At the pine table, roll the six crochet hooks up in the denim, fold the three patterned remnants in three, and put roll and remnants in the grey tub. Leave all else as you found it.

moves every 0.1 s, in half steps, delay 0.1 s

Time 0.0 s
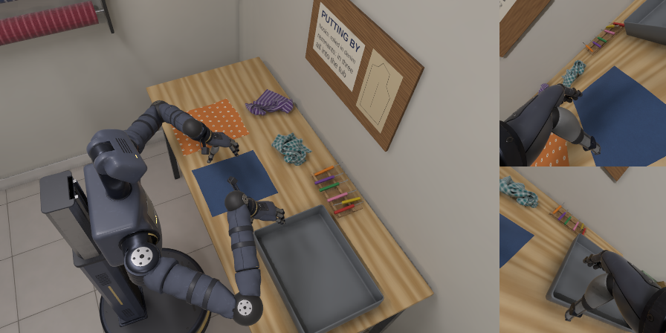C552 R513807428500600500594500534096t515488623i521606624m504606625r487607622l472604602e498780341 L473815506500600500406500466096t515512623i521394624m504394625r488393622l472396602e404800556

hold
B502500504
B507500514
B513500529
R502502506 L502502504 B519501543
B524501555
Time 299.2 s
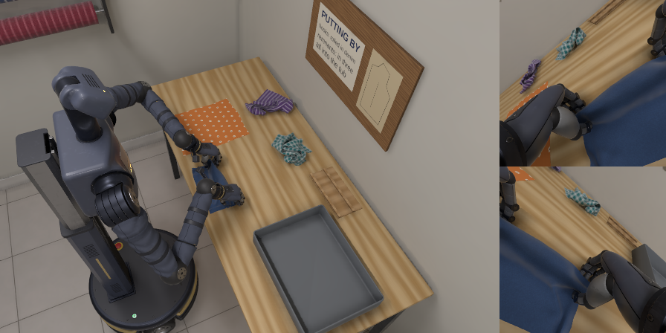C552 R480847474497600505588500548028t515522625i521566625m504564625r488567622l473567610e435820386 L459847520502600494408499460016t515472625i521441626m504440625r488441622l472445609e383789574

Rt500506500i500495500m500495500r500494500l500494500 Lt500494500i500506500m500505500r500506499l500506500
Rt500506500i500495500m500495500r500494500l500494500 Lt500494500i500507500m500505500r500506500
Rt500506500i500494500m499495500r500494500l500494500 Lt500494500i500507499m500505500
Rt500506500i500494500m499495500r500494500l500494500 Lt500493500i500508498m500506500r500505500
Rt500506500i500494500m500494500r500494500l500494500 Lt500492499m500506499r500505500
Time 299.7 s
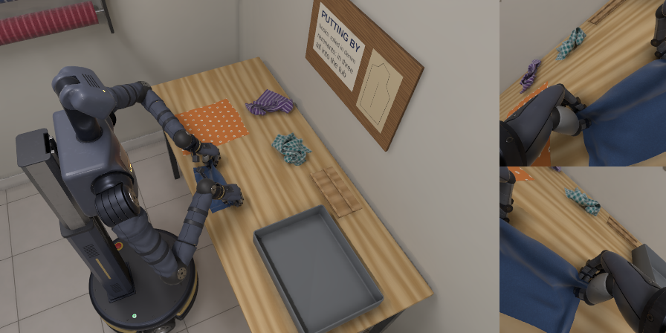C552 R480847474497600505588500548012t515530625i521558626m504557626r488558622l472559610e435820386 L459847520502600494408500460003t515466625i521448626m504446626r488448622l472451609e383789574

Rt499506500i500494500m500494500r500494499l500494500 Lm500506499
Rt499507499i500493499m500494499r500494499l500494500 Lt501485495i499508497m500504497
Rt500508499i500493498m500494499r500494500l500495499 Lt502472489i498515494m501508496
Rt500507499i500493498 Lt504461481i497521490m501511494
Rt501514496i499493498m501496498r500497500 Lt504461480i495521490m501512494
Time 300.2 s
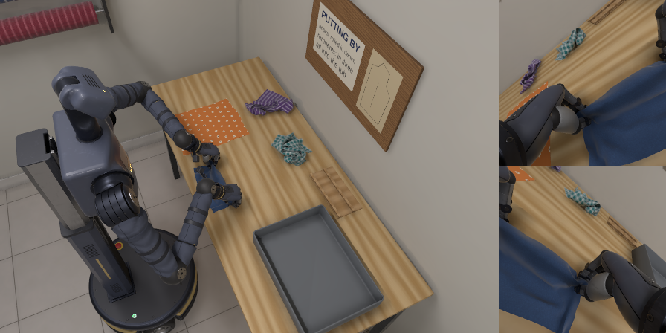C552 R480847474497600505588500548002t515534626i521552626m503551626r487549622l472550609e435820386 L459847520502600494408500460000t516464625i525450626m504448626r488453622l472451609e383789574

R500500500t502528489i498485494m501492495
Rt504539480i498479490m501488493 Li496522489
Rt504539481i499478490
Rt505538481
hold
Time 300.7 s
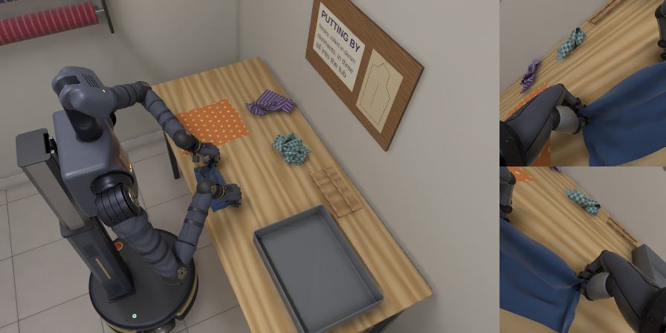C552 R480847474497600505588500548000t516537625i521551626m502550626r488547622l472549609e435820386 L459847520502600494408499460000t515463625i522448626m504448626r488453622l472451609e383789574

Rt504539480i497478489m503488494
hold
hold
hold
hold
hold
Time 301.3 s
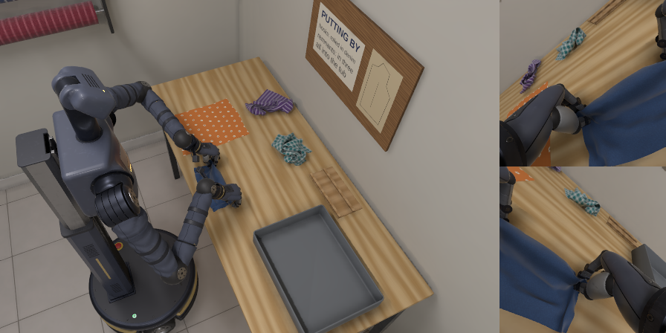C552 R480846474498600505588500548000t518537625i522552626m509550626r488547622l472549609e435820386 L459847520502600494408499460000t515463625i522448626m504448626r488453622l472451609e383789574

hold
hold
hold
hold
hold
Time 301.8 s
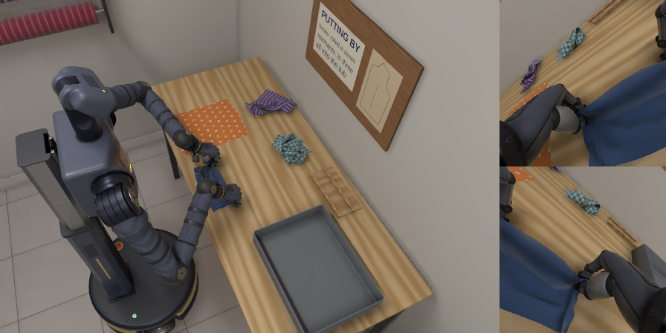C552 R480846474497600505588500548000t518537625i522552626m508550626r488547622l472549609e435820386 L459847520502600494408499460000t515462625i522448626m504448626r488453622l472451609e383789574

hold
hold
hold
hold
hold
hold
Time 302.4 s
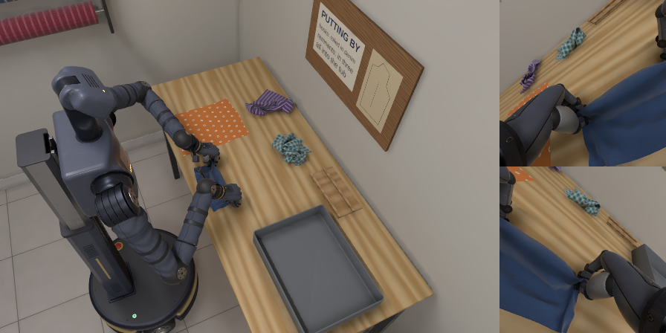C552 R480846474497600505588500548000t518537625i522552626m508550626r488547622l472549609e435820386 L459847520502600494408500460000t515462625i522448626m504448626r488453622l472451609e383789574

hold
hold
hold
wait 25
R500500500 L500498500
R500498500 L500496500
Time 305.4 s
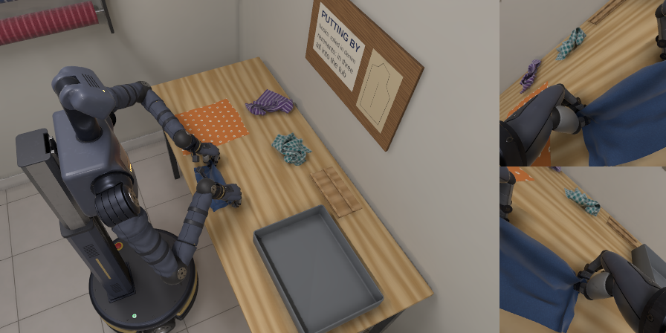C552 R480846474497600505588500548000t518537625i522552626m508550626r488547622l472549609e435820386 L459847520502600494408499460000t515462625i522448626m504448626r488453622l472451609e383789575

R501494502 L500494500
R501490502 L500490500
R498488501 L502488499
R498486501 L502488499
R501484502 L502486499
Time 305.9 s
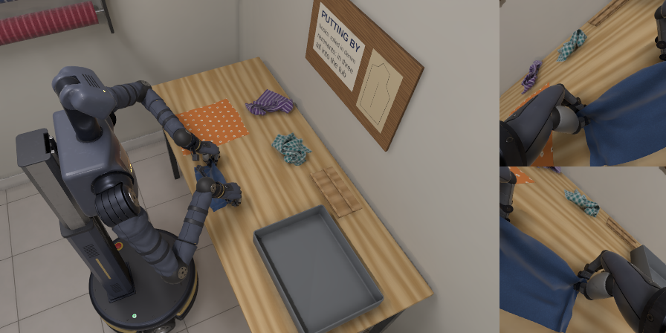C552 R480844474497600505588500548000t518537625i522552626m508550626r488547622l472549609e436820386 L459844520502600494408500460000t515462625i522448626m504448626r488453622l472451609e383789575

R503484503 L502484499
R503482503 L504482498
R503480503e514494503 L504482500
R504480505 L505480502
R504482505 L507480501
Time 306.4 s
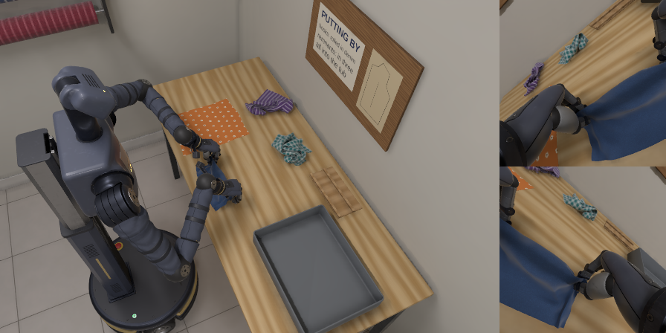C552 R481840475498600505588500548000t518537625i522552626m508550626r488547622l472549609e438819388 L460840520502600494408499460000t515462625i522448626m504448626r488453622l472451609e385787575

R504482505 L506482500
R503486501 L503488501
L501494502
R500498500
hold
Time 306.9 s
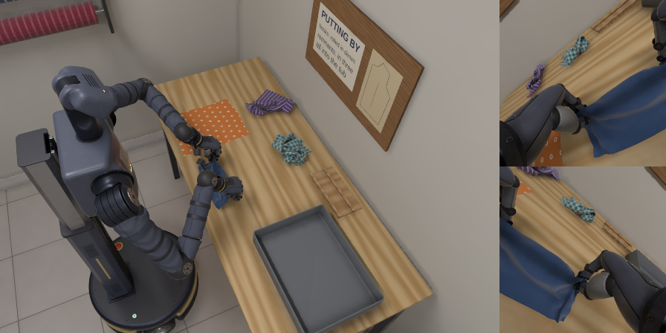C552 R482836476497600505588500548000t518537625i522552626m508550626r488547622l472549609e440818390 L461837520502600494408499460000t515462625i522448626m504448626r488453622l472451609e386786576

hold
hold
hold
hold
hold
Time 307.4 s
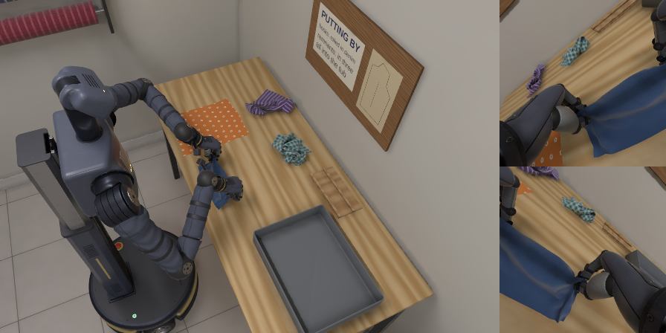C552 R482836476497600505588500548000t518537625i522552626m508550626r488547622l472549609e440818390 L461837520502600494408500460000t515462625i522448626m504448626r488453622l472451609e386786576

hold
hold
hold
hold
hold
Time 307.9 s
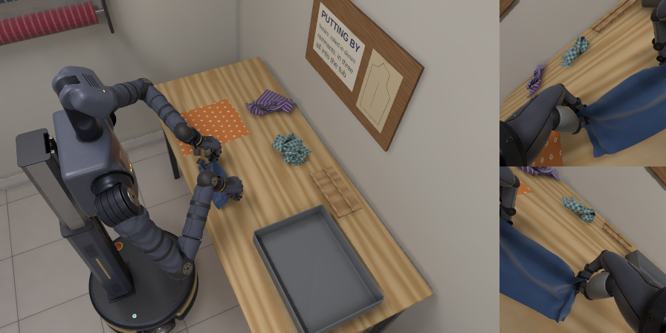C552 R482836476497600505588500548000t518537625i522552626m508550626r488547622l472549609e440818390 L461837520502600494408499460000t515462625i522448626m504448626r488453622l472451609e386786576

hold
hold
hold
hold
hold
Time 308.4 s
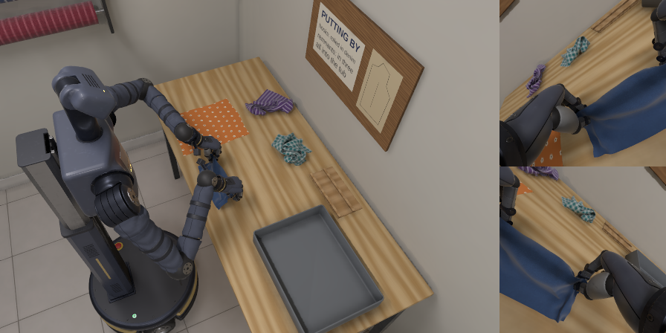C552 R482836476497600505588500548000t518537625i522552626m508550626r488547622l472549609e440818390 L461837520502600494408499460000t515462625i522448626m504448626r488453622l472451609e386786576

hold
hold
hold
hold
hold
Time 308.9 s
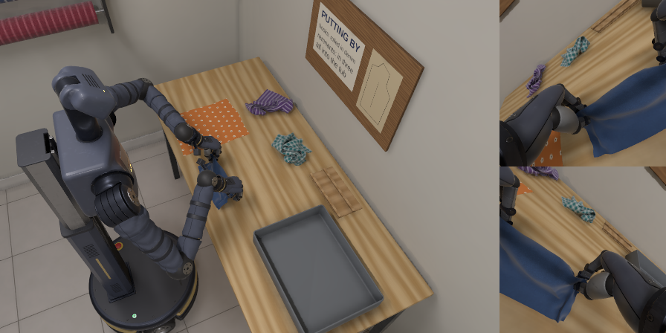C552 R482836476497600505588500548000t518537625i522552626m508550626r488547622l472549609e440818390 L461837520502600494408499460000t515462625i522448626m504448626r488453622l472451609e386786576

hold
hold
hold
hold
hold
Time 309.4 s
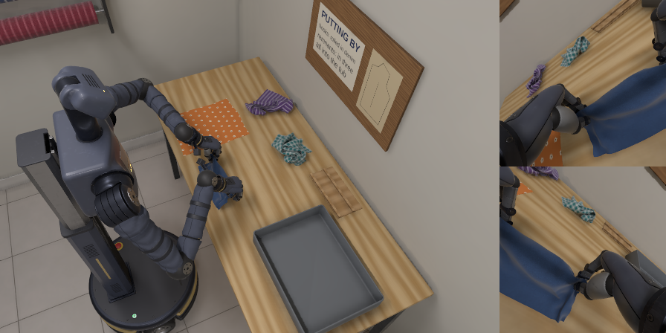C552 R482836476497600505588500548000t518537625i522552626m508550626r488547622l472549609e440818390 L461837520502600494408499460000t515462625i522448626m504448626r488453622l472451609e386786576

hold
hold
hold
hold
hold
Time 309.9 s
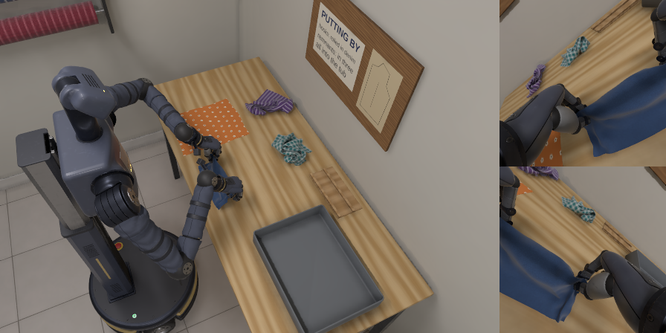C552 R482836476497600505588500548000t518537625i522552626m508550626r488547622l472549609e440818390 L461837520502600494408499460000t515462625i522448626m504448626r488453622l472451609e386786576

hold
hold
hold
hold
hold
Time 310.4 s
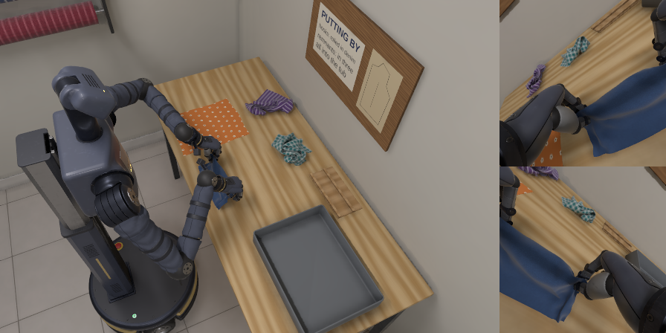C552 R482836476497600505588500548000t518537625i522552626m508550626r488547622l472549609e440818390 L461837520502600494408499460000t515462625i522448626m504448626r488453622l472451609e386786576

hold
hold
hold
hold
hold
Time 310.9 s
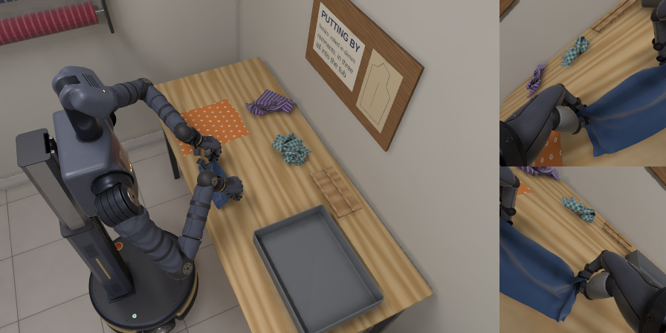C552 R482836476497600505588500548000t518537625i522552626m508550626r488547622l472549609e440818390 L461837520502600494408499460000t515462625i522448626m504448626r488453622l472451609e386786576

hold
hold
hold
hold
hold
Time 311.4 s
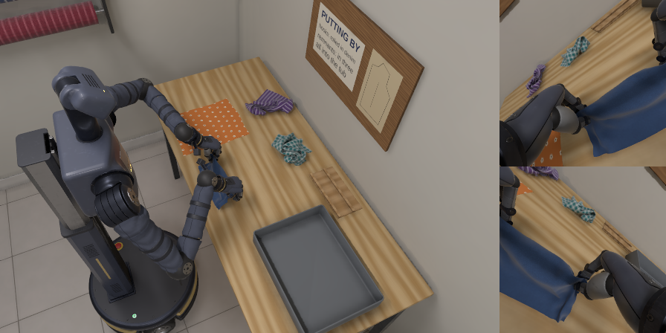C552 R482836476497600505588500548000t518537625i522552626m508550626r488547622l472549609e440818390 L461837520502600494408499460000t515462625i522448626m504448626r488453622l472451609e386786576

hold
hold
hold
hold
hold
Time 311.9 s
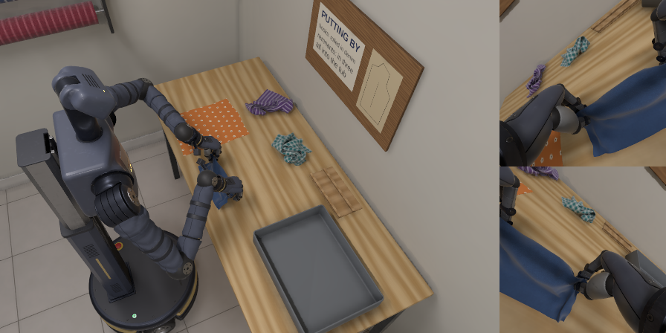C552 R482836476497600505588500548000t518537625i522552626m508550626r488547622l472549609e440818390 L461837520502600494408499460000t515462625i522448626m504448626r488453622l472451609e386786576

hold
hold
hold
hold
hold
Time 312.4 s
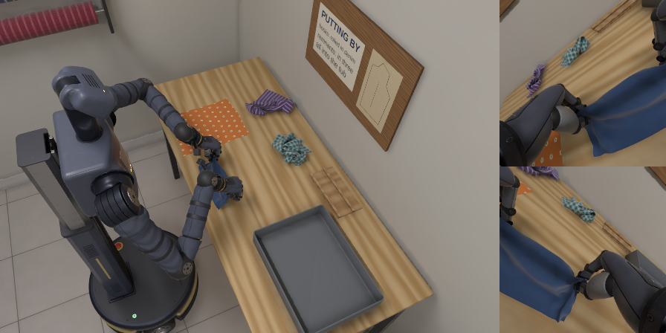C552 R482836476497600505588500548000t518537625i522552626m508550626r488547622l472549609e440818390 L461837520502600494408499460000t515462625i522448626m504448626r488453622l472451609e386786576

hold
hold
hold
hold
hold
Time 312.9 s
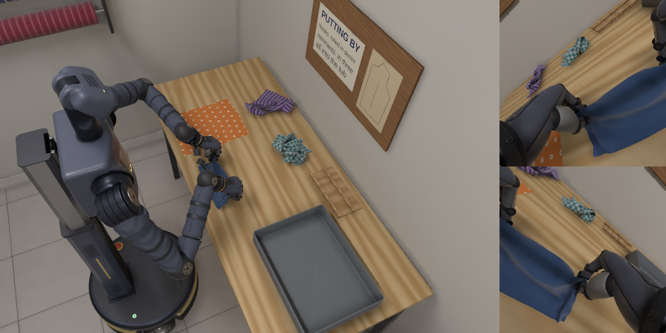C552 R482836476497600505588500548000t518537625i522552626m508550626r488547622l472549609e440818390 L461837520502600494408499460000t515462625i522448626m504448626r488453622l472451609e386786576

hold
hold
hold
hold
R503492501503500497500 L503492501502500495500
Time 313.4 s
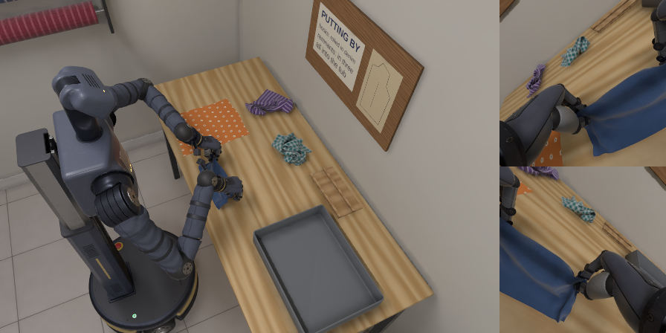C552 R482836476497600505588500548000t518537625i522552626m508550626r488547622l472549609e440818390 L461837520502600494408499460000t515462625i522448626m504448626r488453622l472451609e386786576

R506486504507500491500 L505484502504500490500
R509480505509500485500 L508480503506500484500
R510476504511500480500 L511476506509500479500
R513476505512500478500 L512476508510500478500e495498504
R514478507510500478500 L514478507510500478500e496498502
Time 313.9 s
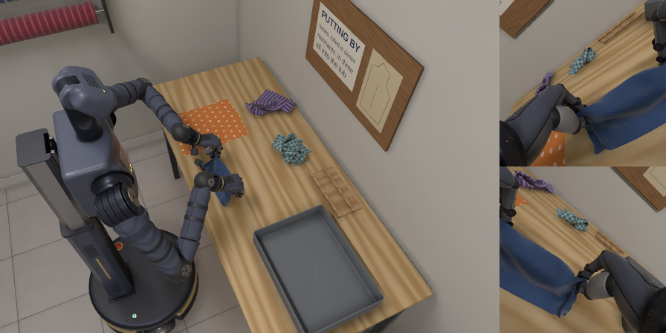C552 R485832477510599513587485547000t518538625i522552626m508550626r488547622l472549609e439818388 L464832521515599500409514460000t515462625i522448626m504448626r488453622l472451609e384786576

R514482507510500478500 L514482507510500476500e494502500
R512486508513500479500 L514486507510500476500
R512488508513500479500 L514488507510500476500
R514488507512500478500 L514488507510500476500
R516490506512500478500 L514490507510500478500
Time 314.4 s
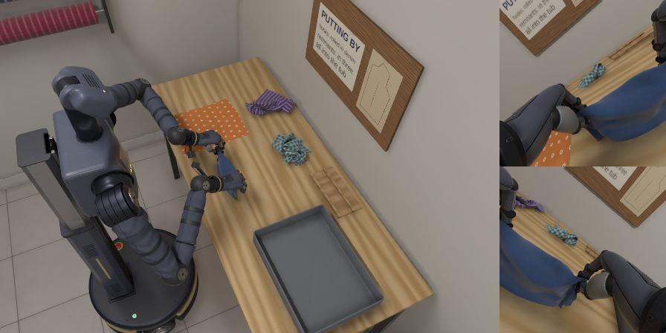C552 R489827480529593523582463544000t518538625i522552626m508550626r488547622l472549609e436819385 L469827524536593509415537463000t515462625i523448626m504448626r488453622l472451609e383787576

R516492506512500478500 L515492509510500478500
R516494508512500478500 L516494508510500476500
R516496508511500480500 L516496508508500477500
R513498505510500483500 L513498505508500482500
R509500505507500486500 L509500505505500487500
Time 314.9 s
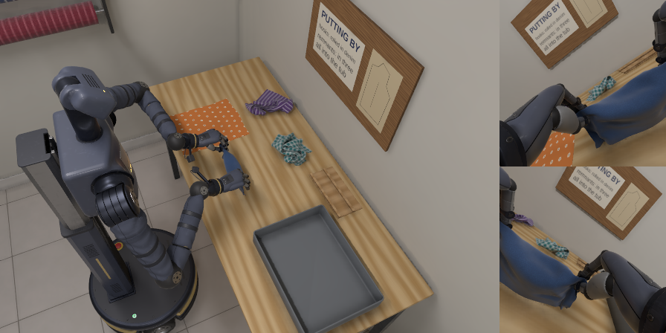C552 R494825482547582532573444539000t518538625i522552626m508550627r488547622l472549609e431821382 L474825526554582517424556467000t515462625i523448626m504448627r488453622l472451609e380790575

hold
L501500502501500497500
Le505494502
hold
hold
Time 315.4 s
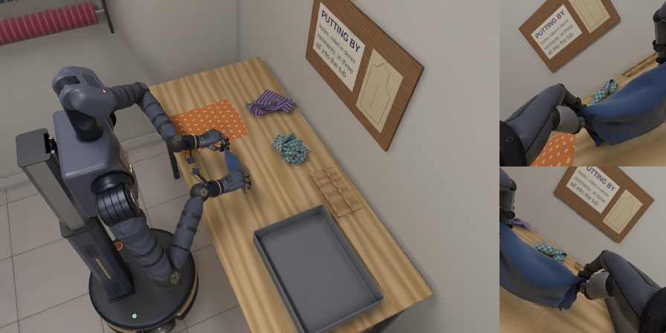C552 R495825483550580534570440538000t518538625i522552626m508550627r488547622l472549609e429821382 L475825527558579518427561468000t515462625i523448626m504448627r488453622l472451609e380791574

hold
hold
hold
hold
hold
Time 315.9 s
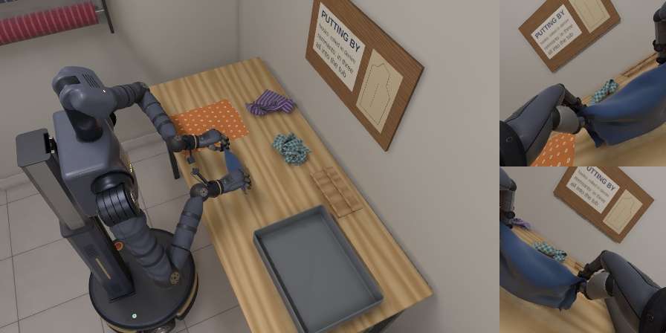C552 R495825483550580534570440538000t518538625i522552626m508550627r488547622l472549609e429821382 L475825527558580518427560468000t515462625i523448626m504448627r488453622l472451609e381790575

hold
hold
hold
hold
hold
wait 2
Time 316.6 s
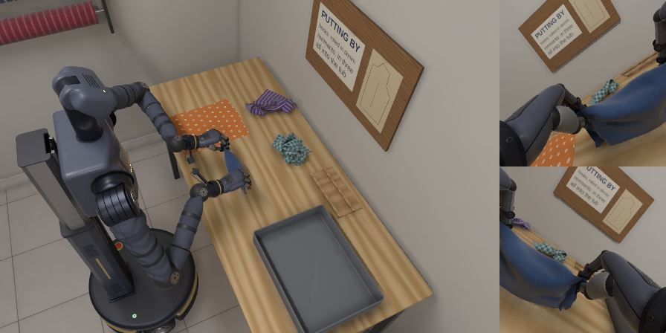C552 R495825483550580534570440538000t518538625i522552626m508550627r488547622l472549609e429821382 L475825527558580518427560468000t515462625i523448626m504448627r488453622l472451609e381790575

hold
hold
hold
hold
hold
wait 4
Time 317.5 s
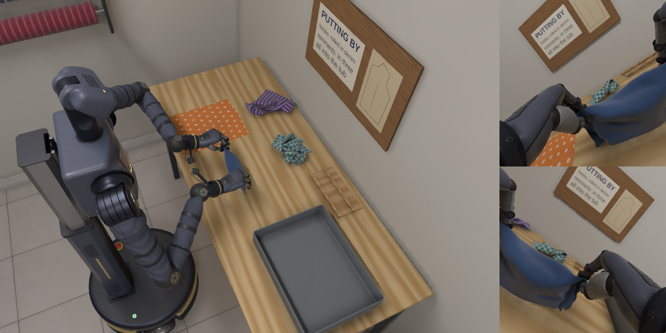C552 R495825483550580534570440538000t518538625i522552626m508550627r488547622l472549609e429821382 L475825527558580518427560468000t515462625i523448626m504448627r488453622l472451609e381790575

hold
hold
hold
hold
hold
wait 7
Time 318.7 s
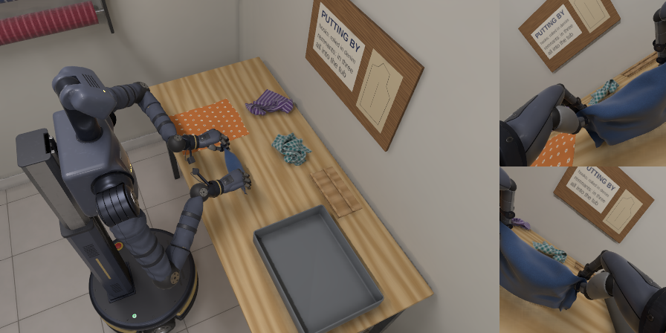C552 R495825483550580534570440538000t518538625i522552626m508550627r488547622l472549609e429821382 L475825527558580518427560468000t515462625i523448626m504448627r488453622l472451609e381790575

hold
hold
hold
hold
hold
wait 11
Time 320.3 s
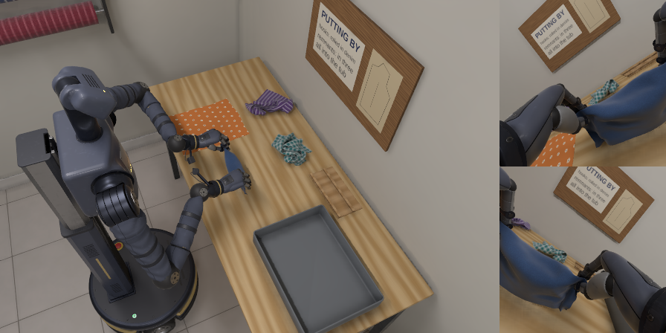C552 R495825483550580534570440538000t518538625i522552626m508550627r488547622l472549609e429821382 L475825527558580518427560468000t515462625i523448626m504448627r488453622l472451609e381790575

hold
hold
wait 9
R497504497 L497504499
R494510496e496498491 L495512498
R491516493 L489518494
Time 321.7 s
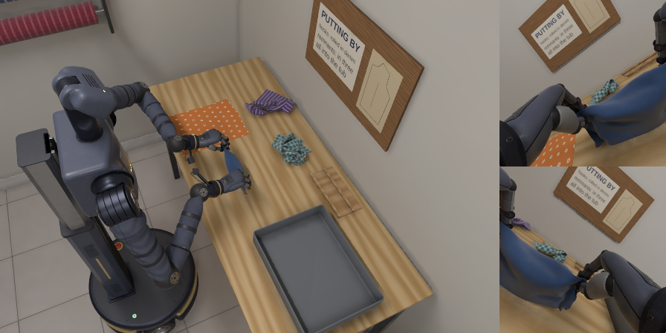C552 R495825483550580534570440538000t518538625i522552626m508550627r488547622l472549609e429821382 L475825527558579518427560468000t515462625i523448626m504448627r488453622l472451609e380791575

R487520490 L484520494501500502500
R485522489499500503500 L482520492499500503500
R481518491498500505500 L479518491498500505500
R478516490498500505500 L478516490498500505500
R478516488498500505500 L479516487498500505500
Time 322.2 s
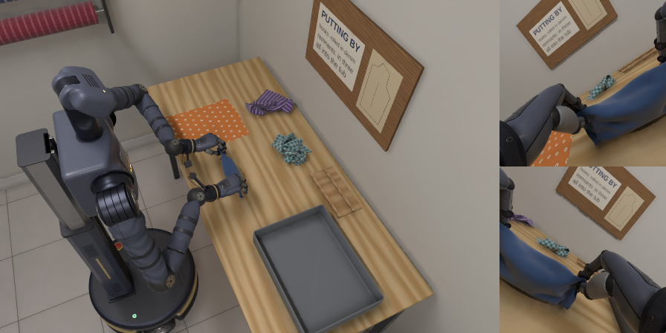C552 R491831480548581533571442539000t518538625i522552626m508550627r488547622l472549609e424821379 L470831525556581518425558468000t515462625i523448626m504448627r488453622l472451609e378793573

R480516489495500509500 L479518487495498509500
R480518489492500512500 L478518490495498513500
R480518489491500515500 L481518491494500516500
R479518491492500516500 L481518491492502518500
R484516492492500516500 L484516492492500518500e506492504
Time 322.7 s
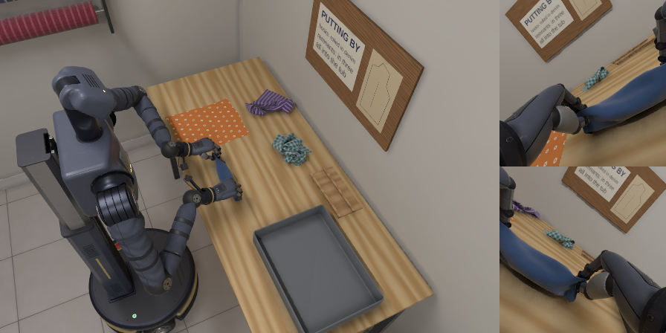C552 R485835477541587529576450542000t518538625i522552626m508550627r488547622l472549609e423821377 L465836522548587515421550465000t515462625i523448626m504448627r488453622l472451609e377794573

R489516494490500517500 L486514493492500518500
R494514496489500520500 L493514494491500521500
R496514500488500522500e531496513 L497512499490500524500
R497512499488500522500 L500510500488500524500
R500510500486500523500 L500510500488500524500
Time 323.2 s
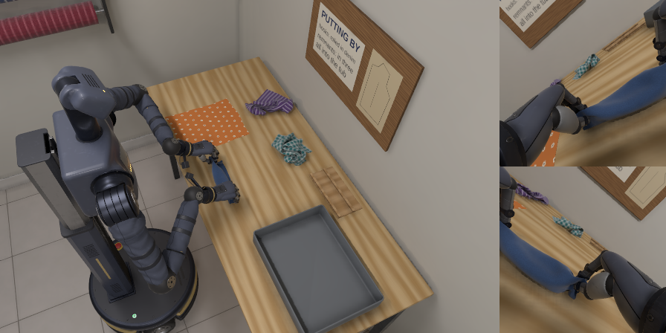C552 R482840476525595520583469545000t518538625i522552626m508550626r488547622l472549609e428820379 L461840520530595507413531462000t515462625i523448626m504448627r488453622l472451609e379792574

R500508500487500525500 L500510500488500524500
R501508502488500522500 L501508502490500522500
R503506501490500517500 L500508500492500518500
R502504499493500514500 L502504499495500513500
L502500499497500508500
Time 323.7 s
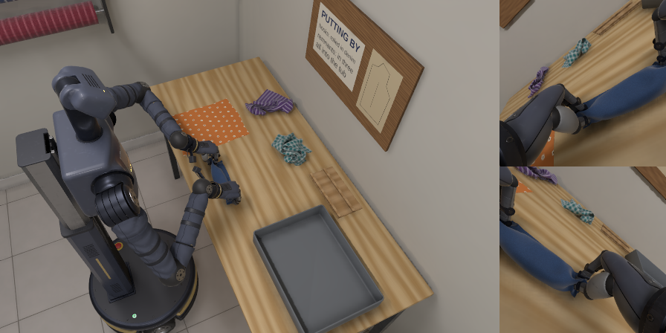C552 R481843476505599509587491548000t518538625i522552626m508550626r488547622l472549609e435820385 L460843520510599498409508460000t515462625i523448626m504448627r488453622l472451609e382790574

R500500500
hold
hold
hold
hold
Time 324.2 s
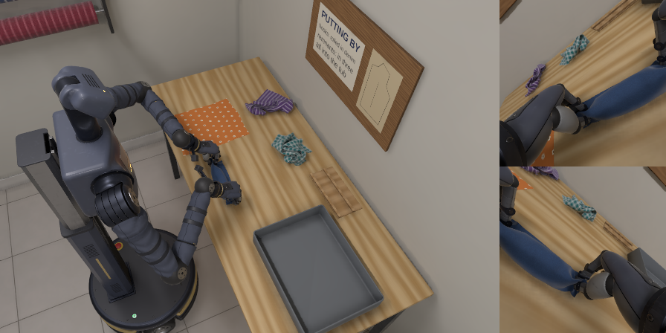C552 R481843475502600508588495548000t518538625i522552626m508550626r488547622l472549609e436819386 L460843520507600496409505460000t515462625i523448626m504448627r488453622l472451609e383789574

hold
hold
hold
hold
hold
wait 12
